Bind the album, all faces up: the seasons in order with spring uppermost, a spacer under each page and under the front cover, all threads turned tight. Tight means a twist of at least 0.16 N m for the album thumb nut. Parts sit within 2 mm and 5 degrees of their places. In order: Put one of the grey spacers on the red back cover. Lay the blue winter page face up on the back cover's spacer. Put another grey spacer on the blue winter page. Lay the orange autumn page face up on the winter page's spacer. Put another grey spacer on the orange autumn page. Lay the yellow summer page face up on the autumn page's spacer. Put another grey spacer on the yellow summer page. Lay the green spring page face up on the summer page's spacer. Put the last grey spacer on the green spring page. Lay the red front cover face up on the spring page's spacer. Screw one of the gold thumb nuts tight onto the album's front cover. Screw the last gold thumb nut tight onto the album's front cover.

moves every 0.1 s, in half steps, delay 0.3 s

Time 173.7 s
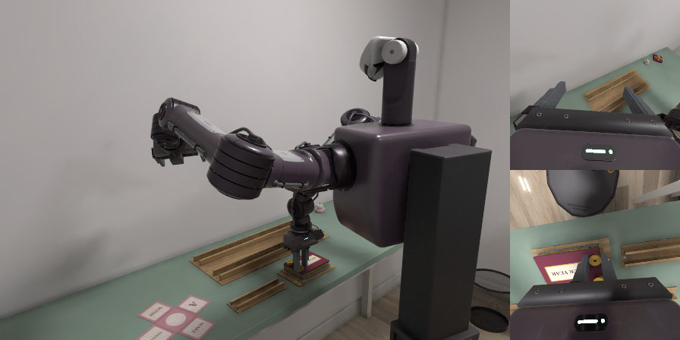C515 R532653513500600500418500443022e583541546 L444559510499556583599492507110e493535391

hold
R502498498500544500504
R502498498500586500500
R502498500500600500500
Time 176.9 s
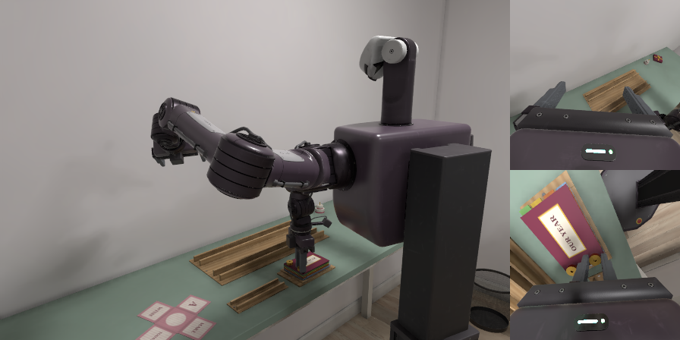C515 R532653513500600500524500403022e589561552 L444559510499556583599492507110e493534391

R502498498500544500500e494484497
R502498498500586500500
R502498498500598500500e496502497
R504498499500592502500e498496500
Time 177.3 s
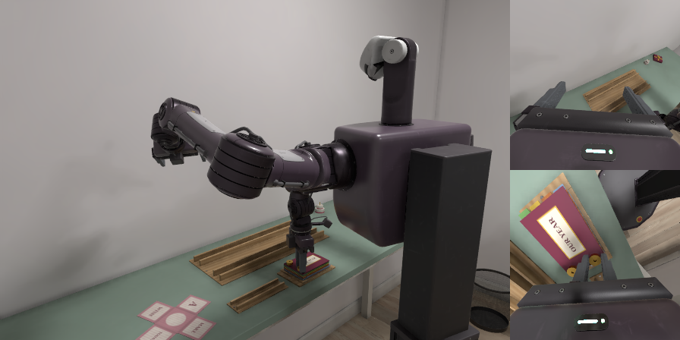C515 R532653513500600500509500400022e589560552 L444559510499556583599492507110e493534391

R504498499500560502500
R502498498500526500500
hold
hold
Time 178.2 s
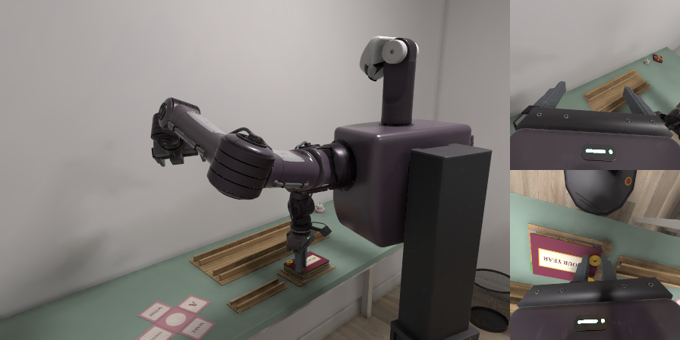C515 R532653513500600500447500415021e589561552 L444559510499556583599492506110e493535391

R504474501
R506450503500498502500e503458507
R514434515500490502500e512426510
R525432531500482500500e520414512
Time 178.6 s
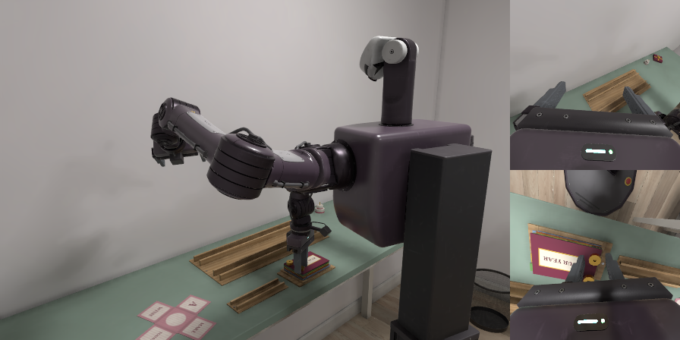C515 R532653513500600500447500415046e589560552 L444559510499556583599492506110e493535391

R535444543500472498500e534422516
R541460554500466500500e545430518
R546466559500464500500e553442520
R546466559500462500500e559456521
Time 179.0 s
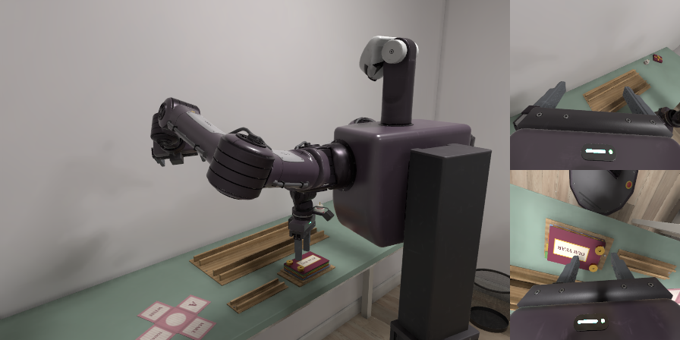C515 R534640516500600500453500412060e592547555 L444559510499556583599492506110e493534391

R544468559500462500500e560466519
R541468556500466500500e554470514
R534474545500472498500
R528482534500478498500
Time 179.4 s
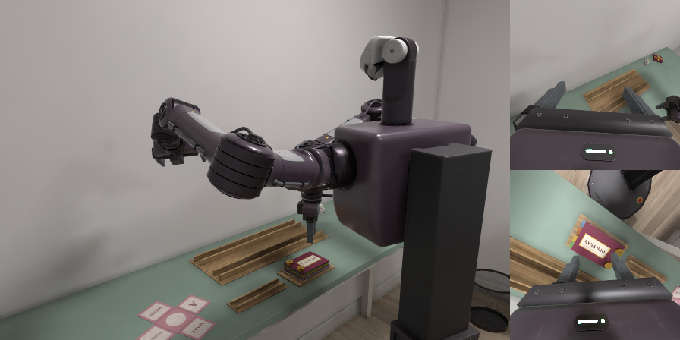C515 R543632529500600500479500402060e605534560 L444559510499556583599492506110e493535391

R517488519500488500500
R507494505500496500500
hold
R502500498502500500500
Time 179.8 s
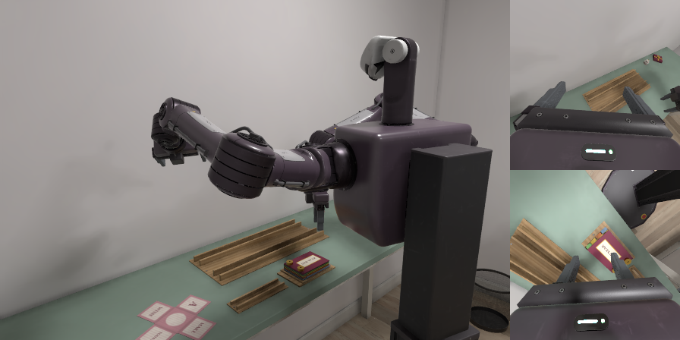C515 R551626540500600500503500400060e616528562 L444559510499556583599492506110e493534391

hold
hold
R502498500
hold
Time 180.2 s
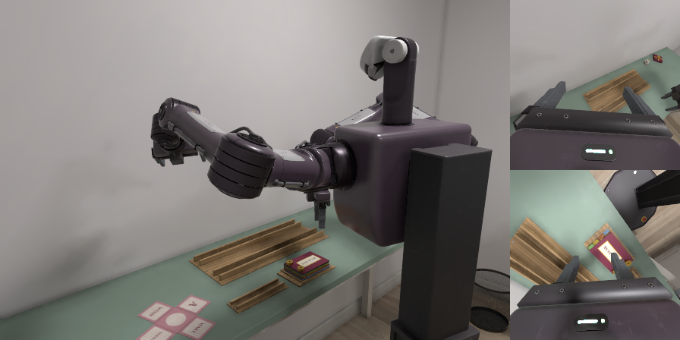C515 R551626540500600500504500400060e616528562 L444559510499556583599492507110e493534391

hold
hold
hold
hold
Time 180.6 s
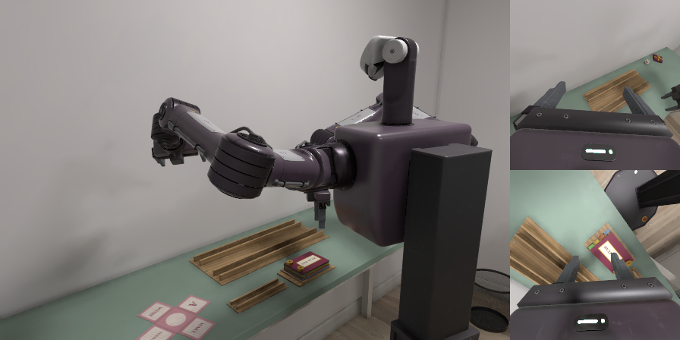C515 R551626541500600500504500400060e616528562 L444559510499556583599492506110e493534391

hold
hold
hold
hold
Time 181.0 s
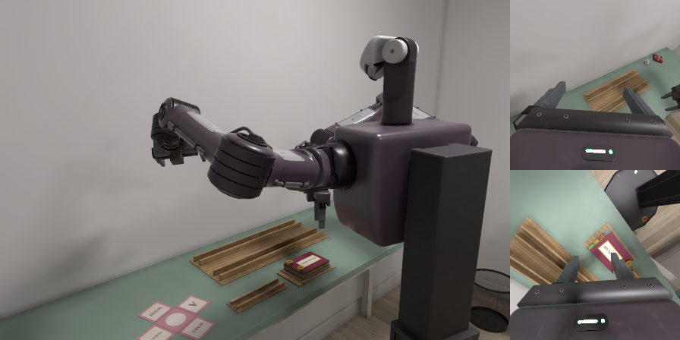C515 R551626541500600500504500400060e616527562 L444559510499556583599492506110e493534391

hold
hold
hold
hold
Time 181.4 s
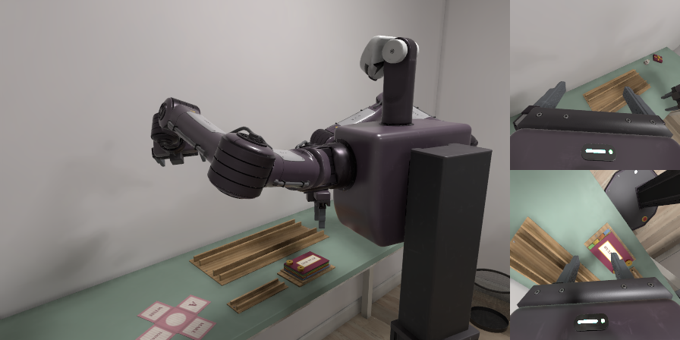C515 R551626541500600500504500400060e616528562 L444559510499556583599492506110e493534391

done
